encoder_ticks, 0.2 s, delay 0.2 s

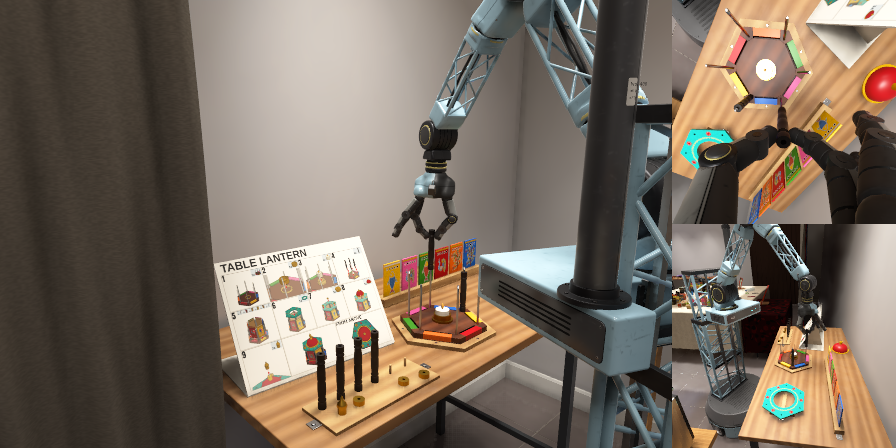R joints -7 28 -1 113 3 38 -51, 660 79 1058, 3 3 -100, 57 82 4, 11, tips 0 -19 175, 30 98 176, 0 15 178, -30 106 172. Torso joints 602. Base. Camera -551 699 1377, 94 -26 -21, -27 -96 -2
1967,2365,2042,3330,2084,2479,1468,11,0,-19,175,30,98,176,0,15,178,-30,106,172,602,0,0,2048

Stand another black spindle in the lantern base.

1972,2432,2048,3342,2085,2401,1466,0,0,-7,170,30,98,176,0,-5,170,-30,107,171,602,0,0,2048
